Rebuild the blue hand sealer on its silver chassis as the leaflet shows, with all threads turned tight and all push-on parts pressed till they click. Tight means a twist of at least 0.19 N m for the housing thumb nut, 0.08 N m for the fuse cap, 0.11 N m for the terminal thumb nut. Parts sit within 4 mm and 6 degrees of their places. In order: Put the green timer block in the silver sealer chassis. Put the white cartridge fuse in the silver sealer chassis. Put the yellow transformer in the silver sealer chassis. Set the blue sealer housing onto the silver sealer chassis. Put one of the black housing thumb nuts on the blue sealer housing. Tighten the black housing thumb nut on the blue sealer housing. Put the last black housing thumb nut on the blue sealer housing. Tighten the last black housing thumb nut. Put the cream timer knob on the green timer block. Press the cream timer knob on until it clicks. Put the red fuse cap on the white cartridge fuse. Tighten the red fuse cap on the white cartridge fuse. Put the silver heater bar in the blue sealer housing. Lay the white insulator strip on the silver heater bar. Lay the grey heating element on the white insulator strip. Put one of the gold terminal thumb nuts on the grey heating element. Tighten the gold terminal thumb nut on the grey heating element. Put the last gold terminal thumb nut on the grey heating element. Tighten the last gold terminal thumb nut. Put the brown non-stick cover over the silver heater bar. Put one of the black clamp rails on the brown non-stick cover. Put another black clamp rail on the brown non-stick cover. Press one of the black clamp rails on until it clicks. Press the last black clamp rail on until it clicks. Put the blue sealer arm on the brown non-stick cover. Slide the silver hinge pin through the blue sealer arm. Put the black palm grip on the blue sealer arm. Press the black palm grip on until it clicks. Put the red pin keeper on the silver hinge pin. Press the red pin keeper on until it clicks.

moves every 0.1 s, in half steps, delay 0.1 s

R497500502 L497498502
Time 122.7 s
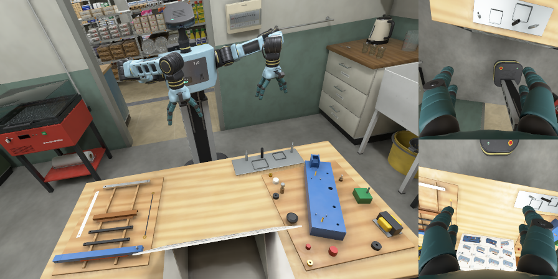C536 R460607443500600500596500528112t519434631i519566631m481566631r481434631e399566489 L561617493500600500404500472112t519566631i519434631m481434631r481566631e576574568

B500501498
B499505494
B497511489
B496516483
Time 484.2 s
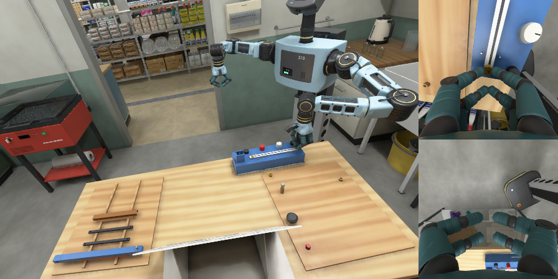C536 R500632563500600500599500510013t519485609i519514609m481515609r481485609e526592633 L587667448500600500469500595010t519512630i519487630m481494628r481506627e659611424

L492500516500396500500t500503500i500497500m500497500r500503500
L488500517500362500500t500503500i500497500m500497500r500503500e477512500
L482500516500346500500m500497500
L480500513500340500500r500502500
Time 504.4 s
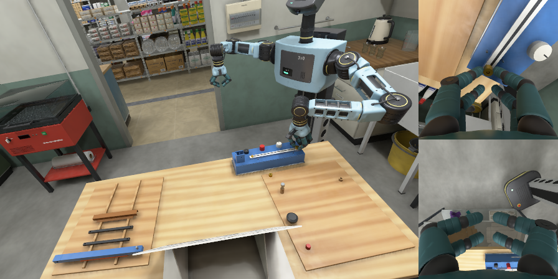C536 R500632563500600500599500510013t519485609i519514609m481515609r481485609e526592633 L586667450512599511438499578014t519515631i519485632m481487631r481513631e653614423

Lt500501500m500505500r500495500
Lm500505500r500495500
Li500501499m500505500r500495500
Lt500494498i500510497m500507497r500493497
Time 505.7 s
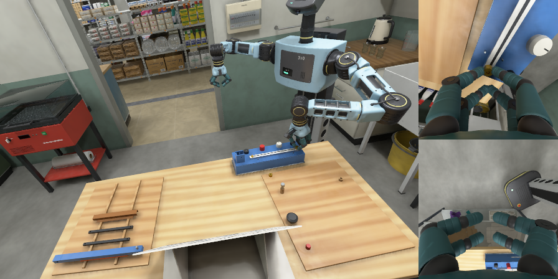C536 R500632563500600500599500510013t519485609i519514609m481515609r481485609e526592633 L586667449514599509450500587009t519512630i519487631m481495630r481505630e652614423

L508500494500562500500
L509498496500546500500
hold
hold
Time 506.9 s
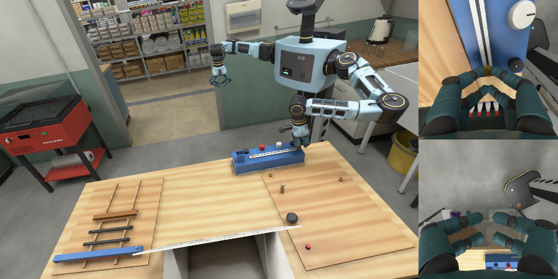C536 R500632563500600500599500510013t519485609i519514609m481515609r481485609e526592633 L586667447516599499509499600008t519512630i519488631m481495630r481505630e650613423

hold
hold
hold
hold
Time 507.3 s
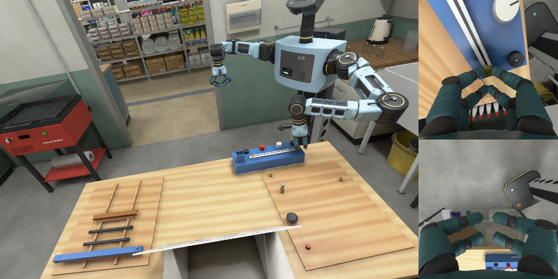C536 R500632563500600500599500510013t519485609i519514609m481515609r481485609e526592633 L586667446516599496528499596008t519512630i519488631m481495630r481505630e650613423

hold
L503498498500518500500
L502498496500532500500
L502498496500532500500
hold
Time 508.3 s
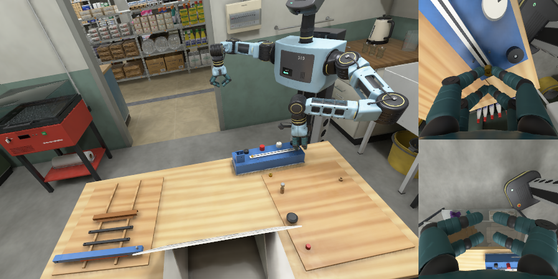C536 R500632563500600500599500510013t519485609i519514609m481515609r481485609e526592633 L586667445515599494542499591008t519512630i519488631m481495630r481505630e650613423

L505500506501452502500t500501500i500499500m500499500r500501500
L506500511500416500500t500503500i500497500m500497500r500503500
L504500515500388500500t500505500i500495500m500495500r500505500
L502500516499374498500t499507500i500494500m500490500r500511500
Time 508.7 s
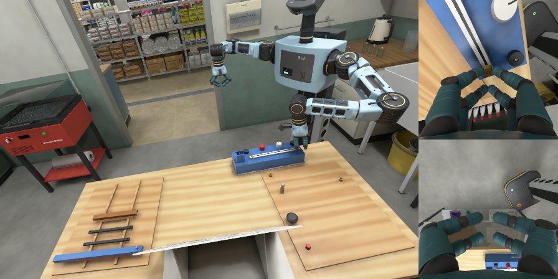C536 R500632563500600500599500510013t519485609i519514609m481515609r481485609e526592633 L586667446516599497524499597013t520514630i519485631m481493631r481507631e650613423

L499500518497370500500t499507500i500497500m500490500
L498500517497376500500t499501501
L498500514500408500500
Lm500498501r500502500
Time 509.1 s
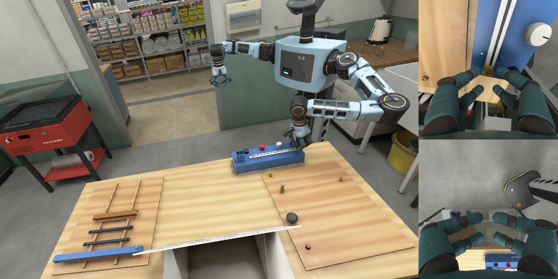C536 R500632563500600500599500510013t519485609i519514609m481515609r481485609e526592633 L586667449515599507457500591024t519521631i519481631m481483631r481517631e652614424

hold
hold
hold
hold
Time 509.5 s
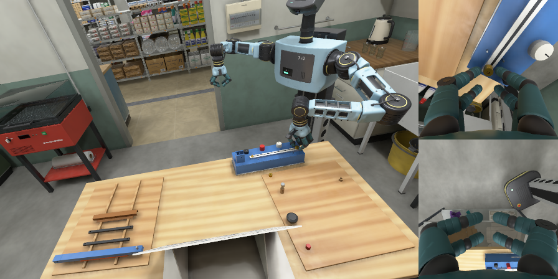C536 R500632563500600500599500510013t519485609i519514609m481515609r481485609e526592633 L586667450513599510438500578022t519519631i519481631m481481631r481519631e653614424

Lt500495500i500505500m500506500r500495500
hold
Lt500495500i500505500m500506500r500495500
Lt500495500i500505500m500506500r500495500
Lt500499500i500501500m500506500r500495500
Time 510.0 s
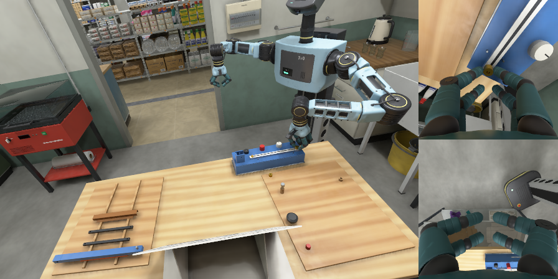C536 R500632563500600500599500510013t519485609i519514609m481515609r481485609e526592633 L586667450513599510438500578014t519515631i519485631m481486631r481514631e653614424

Lm500506499r500495500
Lm500506499r500495500
Lr500495500
Lm500503500r500495500
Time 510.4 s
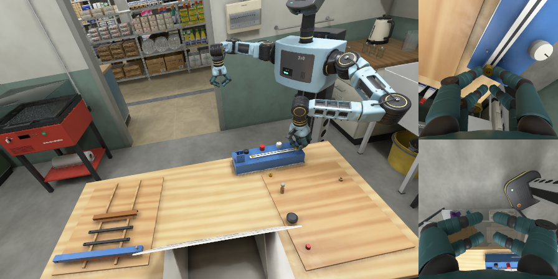C536 R500632563500600500599500510013t519485609i519514609m481515609r481485609e526592633 L586667450513599510438500578013t519514632i519485632m481493631r481509631e653614424

Lt500490496i500515494m500512494r500488494
Lt500481491i500527486m500524485r500476485
Lt500475486i500535478m500532476r500468476
L502498499498502501500
L503498498498518501500
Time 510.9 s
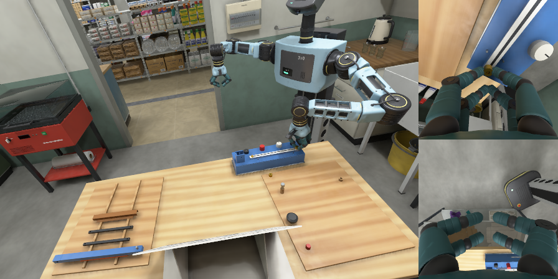C536 R500632563500600500599500510013t519485609i519514609m481515609r481485609e526592633 L586667450513599510438500578009t518512630i519487631m481496630r481505630e653614424

L505498494498538501500t500477488
L507498492500554500500i500534478
L506498491500560500500
L505498494500546500500
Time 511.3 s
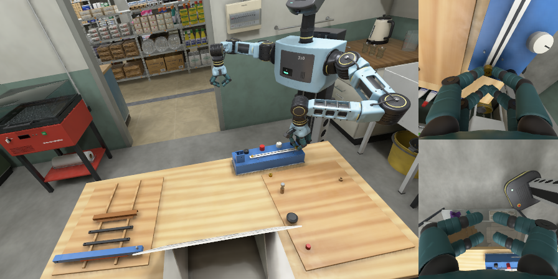C536 R500632563500600500599500510013t519485609i519514609m481515609r481485609e526592633 L586667449514599507454500589008t519512630i519487631m481496630r481505630e652614424

hold
hold
hold
L502498499
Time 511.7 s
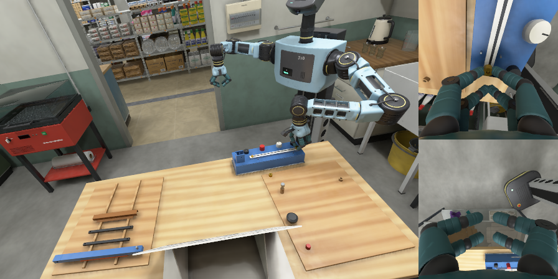C536 R500632563500600500599500510013t519485609i519514609m481515609r481485609e526592633 L587667448515599505468500595008t520512630i519487631m481496630r481505630e652614424

hold
L502498499500504500500
L502498496500522500500
L502498493500538500500
L502498493500538500500
hold
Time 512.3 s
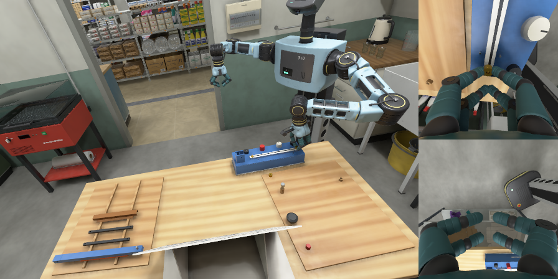C536 R500632563500600500599500510013t519485609i519514609m481515609r481485609e526592633 L587667448516599504476500597009t520512630i519487631m481496630r481505630e651614423

hold
hold
hold
hold
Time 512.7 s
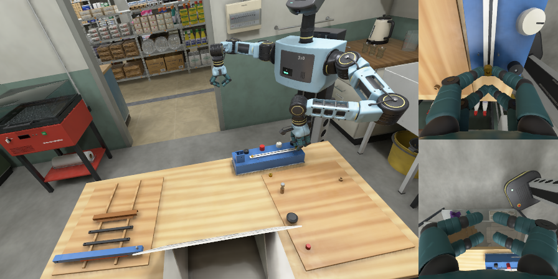C536 R500632563500600500599500510013t519485609i519514609m481515609r481485609e526592633 L587667448516599502487500599009t520512630i519487631m481496630r481505630e651614423

L502498496501520502500
L502498493501536502500
L502498493501536502500i501534478
L502498496498526501500i501534478
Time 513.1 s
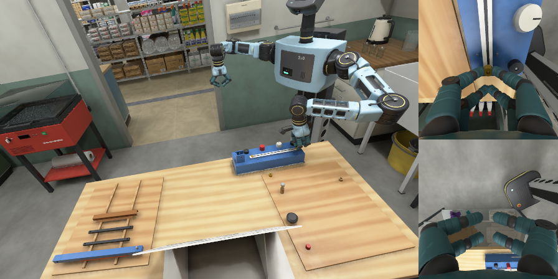C536 R500632563500600500599500510013t519485609i519514609m481515609r481485609e526592633 L587667447516599501497499600009t520512630i519487631m481496630r481505630e651614423

Li501534478
Li502534478
L502498499500502500500i502534478
Li502534478
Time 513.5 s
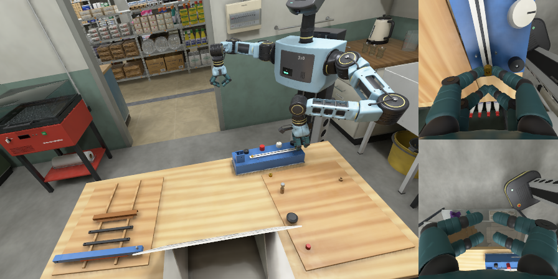C536 R500632563500600500599500510013t519485609i519514609m481515609r481485609e526592633 L587667447516599499504500600009t520512630i519487631m481496630r481505630e651614423

Lt499483492i502527485m500524484r500476485
Lt499494498i501510496m500509496r500491496
Lt500501500i500499500m500499500r500501500
Lt500503500i500497500m500497500r500503500
Lt500504500i500495500m500495500r500505500
L503496500t499508500i500492500m500488500r500511500
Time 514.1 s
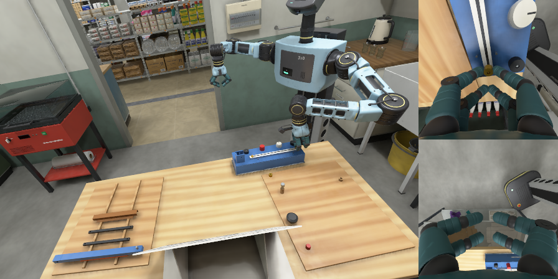C536 R500632563500600500599500510013t519485609i519514609m481515609r481485609e526592633 L587667447516599499504500600014t520515631i519485631m481493631r481508631e651614423

L503490500t498508500i500495500r500511500
L503478500t499502500i500498500m500491500
L501470502
L501466502
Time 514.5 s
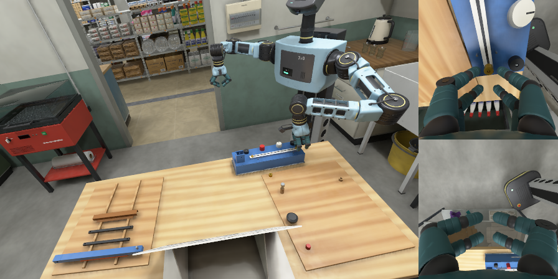C536 R500632563500600500599500510013t519485609i519514609m481515609r481485609e526592633 L587666447516599499505500600027t519522631i519479631m481483631r481518631e651614423

L503470500
L503478500
hold
hold
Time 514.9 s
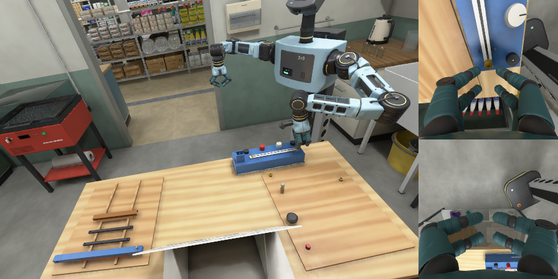C536 R500632563500600500599500510013t519485609i519514609m481515609r481485609e526592633 L587661447516599499505500600024t519520631i519480631m481480631r481519631e650612423

hold
hold
L494496495501506502500t500502500i500499500m500498500r500502500
L483492488500512503500
L466486475501524504500
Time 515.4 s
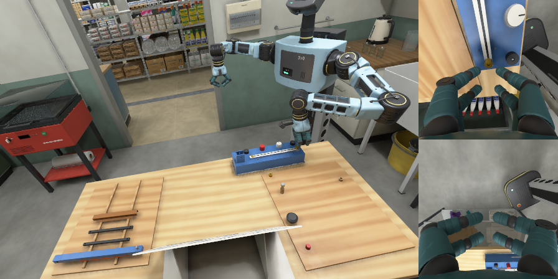C536 R500632563500600500599500510013t519485609i519514609m481515609r481485609e526592633 L587660446516599499505500600025t519520631i519480631m481480631r481520631e650612423

L452482463500534507500e468492497
L431480449502548509500
L415482437503560510500
L406492428504568512500
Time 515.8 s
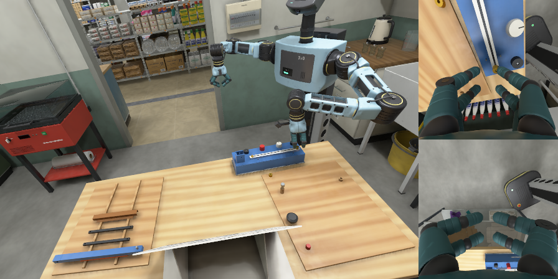C536 R500632563500600500599500510013t519485609i519514609m481515609r481485609e526592633 L580658441513599498521499598027t519522631i519479631m481479631r481521631e646611422

L402508426504570512500
L407530430504566512500
L416548435504560512500
L428566444504552512500
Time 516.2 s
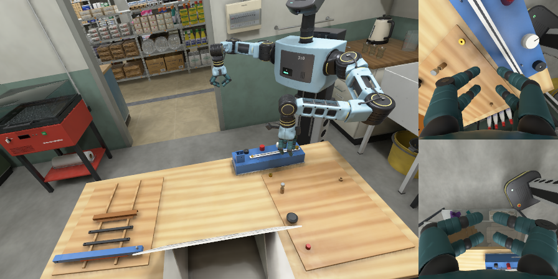C536 R500632563500600500599500510013t519485609i519514609m481515609r481485609e526592633 L565659430507600498554498584027t519522631i519479631m481478631r481521631e637612423

L438576451503546510500
L450576460503538508500
L460568467502530506500
L473552478501522504500
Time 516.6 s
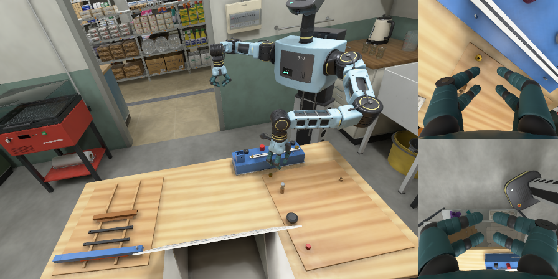C536 R500632563500600500599500510013t519485609i519514609m481515609r481485609e526592633 L554669422502600500574499567027t519522631i519479631m481478631r481521631e629614425

L481536484501514504500
L491520492500508503500
L496510495
hold
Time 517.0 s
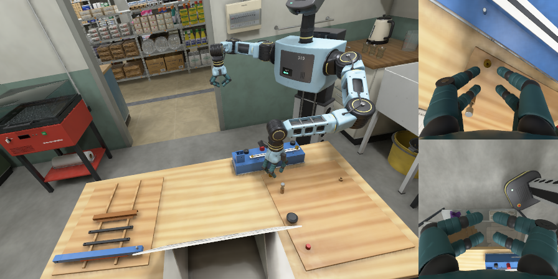C536 R500632563500600500599500510013t519485609i519514609m481515609r481485609e526592633 L550676419501600501580499560027t519522631i519479631m481478631r481521631e626616426

hold
hold
L501504502
L502510503
L502520503498502501500
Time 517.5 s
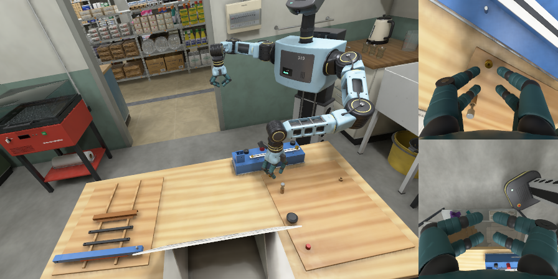C536 R500632563500600500599500510013t519485609i519514609m481515609r481485609e526592633 L549677419500600500581499559027t519522631i519479631m481478631r481521631e625617426

L504528502
L503532500
L503532500
L503524500
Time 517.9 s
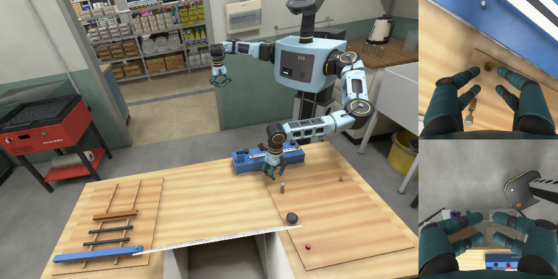C536 R500632563500600500599500510013t519485609i519514609m481515609r481485609e526592633 L549681419500600500581500559027t519522631i519479631m481478631r481521631e625618427

L503516500
hold
L503504500
hold
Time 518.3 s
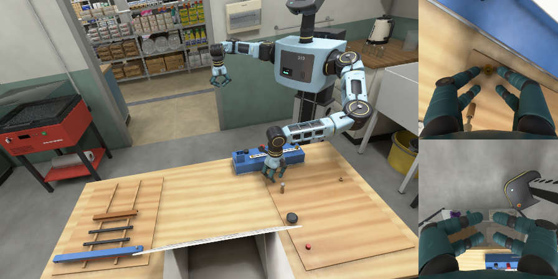C536 R500632563500600500599500510013t519485609i519514609m481515609r481485609e526592633 L549684419500600500581500559027t519522631i519479631m481478631r481521631e625619427

hold
hold
Lt500495500i500505500m500504500r500496500
hold
Li500505500m500504500r500496500
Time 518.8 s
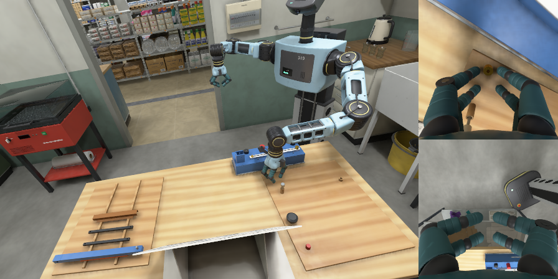C536 R500632563500600500599500510013t519485609i519514609m481515609r481485609e526592633 L549684419500600500581500559026t519521631i519480631m481479631r481521631e625619428

Lt500495500i500505500m500504500r500496500
Li500505500m500504500r500496500
Lt500495500i500505500m500504500r500496500
Lt499500500i500501500m500504500r500496500
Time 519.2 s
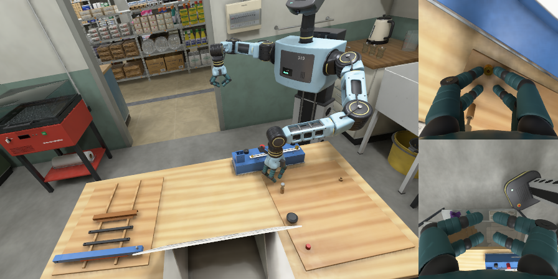C536 R500632563500600500599500510013t519485609i519514609m481515609r481485609e526592633 L549684419500600500581500559013t519515631i519485631m481484631r481516631e625619427

Lm500504500r500496500
Lm500504500r500496500
Lm500504500r500496500
Lm500504500r500496500
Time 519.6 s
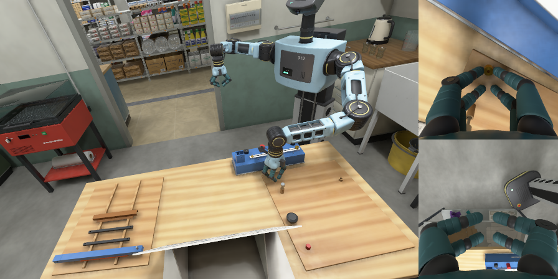C536 R500632563500600500599500510013t519485609i519514609m481515609r481485609e526592633 L549684419500600500581500559014t518515631i519486632m481489631r481511631e625619427

Lm500504500r500496500
Lm500504500r500501500
Lt500499500i500503499m500501500r500499500
L501494502t500495498i500509497m500506497r500493497
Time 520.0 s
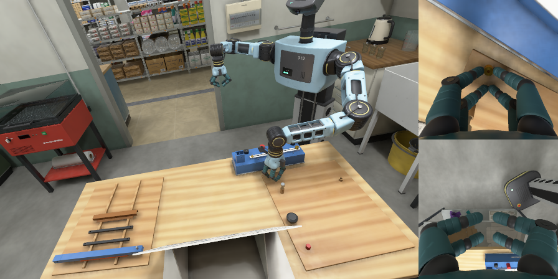C536 R500632563500600500599500510013t519485609i519514609m481515609r481485609e526592633 L549684419500600500581500559014t518515631i519486632m481493631r481509631e625619427

L501488502t500491496i500515494m500511494r500487494
L501476502501498502500t500489495i500517492m500514492r500485492
L501466502501494502500m500513493
L496452505500486500500
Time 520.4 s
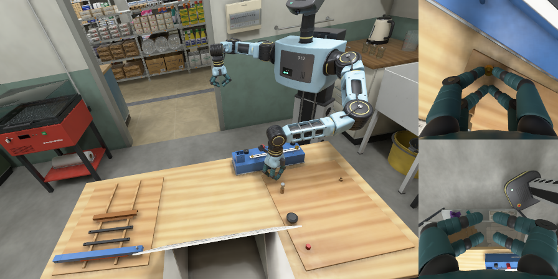C536 R500632563500600500599500510013t519485609i519514609m481515609r481485609e526592633 L549682419500600500581500559010t518513630i519488631m481495630r481506630e625619427

L493442510500476500500
L489432518500462500500
L485426526500448500500
L480426533500432500500
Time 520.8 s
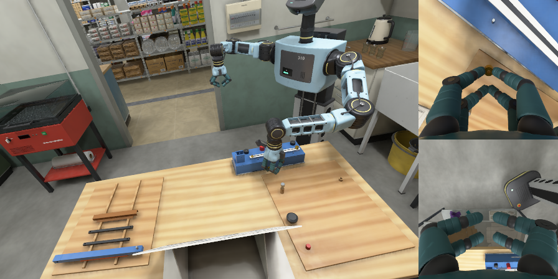C536 R500632563500600500599500510013t519485609i519514609m481515609r481485609e526592633 L548674421500600500572501569010t518513630i519488631m481495630r481506630e625616426

L476428538500422500500
L473440540500416500500
L474450542500414500500
L474466542500412500500
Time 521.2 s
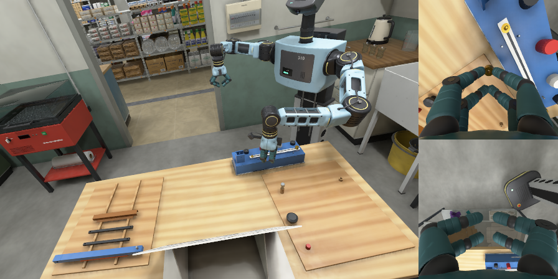C536 R500632563500600500599500510013t519485609i519514609m481515609r481485609e526592633 L544663426500600499538501592010t518513630i519488631m481495630r481506630e621614427

L474478542500412500500
L473488543500412500500
L474496542500412500500
L474502542500412500500
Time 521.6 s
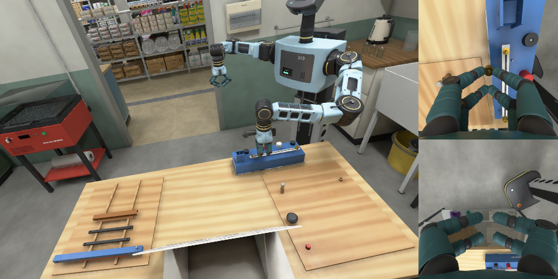C536 R500632563500600500599500510013t519485609i519514609m481515609r481485609e526592633 L539659433500600499492501600010t518513630i519488631m481495630r481506630e616614429

L474506542501412502500
L473510540501414502500
L475510539501416502500
L478510534500426500500
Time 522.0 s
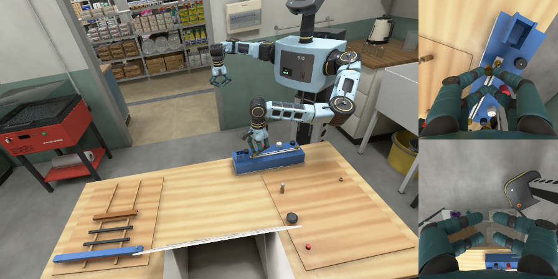C536 R500632563500600500599500510013t519485609i519514609m481515609r481485609e526592633 L535660439500600500448500585010t518513630i519488631m481495630r481506630e611615432

L483510530500436500500e475516524
L487508522498452501500e480514520
L492506516498466501500
L497502510
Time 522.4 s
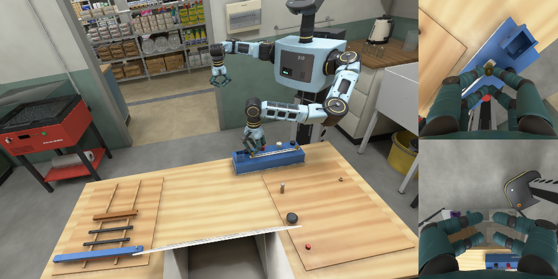C536 R500632563500600500599500510013t519485609i519514609m481515609r481485609e526592633 L532662444501600500422501563010t518513630i519488631m481495630r481506630e607618436

hold
hold
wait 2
L503500498
L503502498503500500500
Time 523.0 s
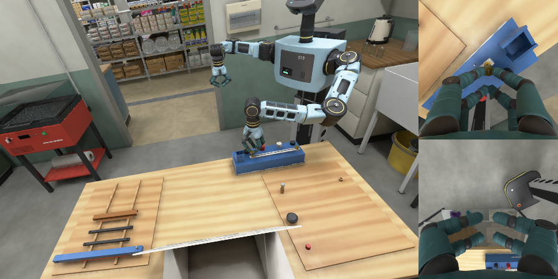C536 R500632563500600500599500510013t519485609i519514609m481515609r481485609e526592633 L531662445500600499419501558010t518513630i519488631m481495630r481506630e607618436

L505506496
L505512496
L503516498
L503518498
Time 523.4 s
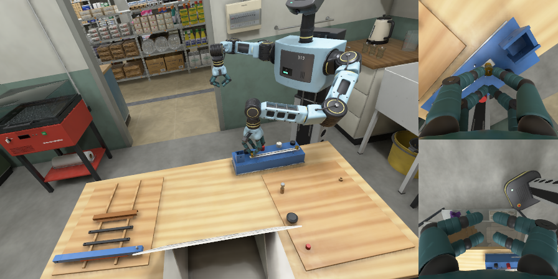C536 R500632563500600500599500510013t519485609i519514609m481515609r481485609e526592633 L531664444500600501419500558010t518513630i519488631m481495630r481506630e607619436

L503516500
L503512500
hold
hold
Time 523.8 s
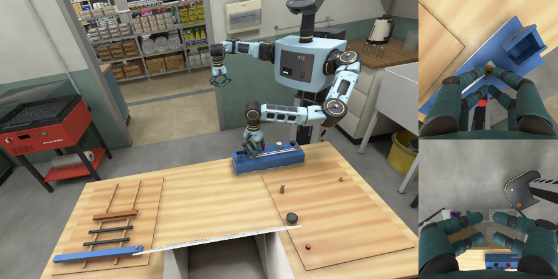C536 R500632563500600500599500510013t519485609i519514609m481515609r481485609e526592633 L531666444500600501419500558010t518513630i519488631m481495630r481506630e607620437

hold
hold
L508500494500548500500
L512500489500596500500
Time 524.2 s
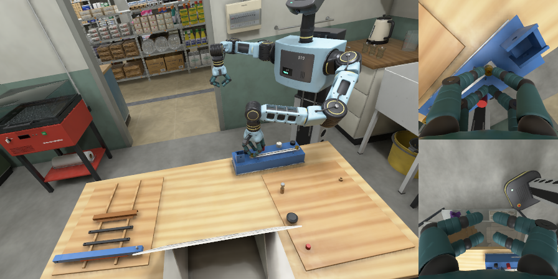C536 R500632563500600500599500510013t519485609i519514609m481515609r481485609e526592633 L531666444500600501419500559010t518513630i519488631m481495630r481506630e607620437

L514500482500636500500
L510498477500654500500
L506498475500658500500
L502498476500662500500e500484493
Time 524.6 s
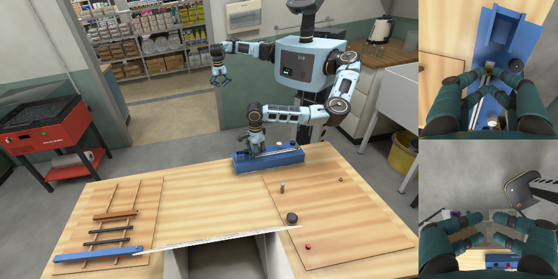C536 R500632563500600500599500510013t519485609i519514609m481515609r481485609e526592633 L533667442501600500474500597010t518513630i519488631m481495630r481506630e609617435

L496500475500662500500
L493500478500654500500
L494500485500614500500t501491497i500517492
hold
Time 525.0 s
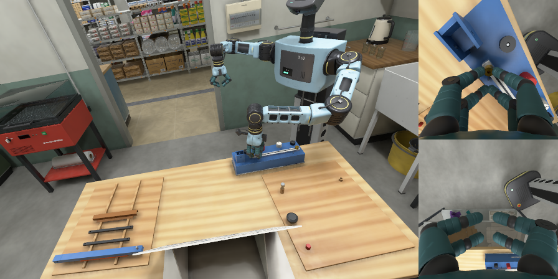C536 R500632563500600500599500510013t519485609i519514609m481515609r481485609e526592633 L532667438501600499556500583010t518513630i519488631m481495630r481506630e609615433

L500498497500528500500
hold
hold
hold
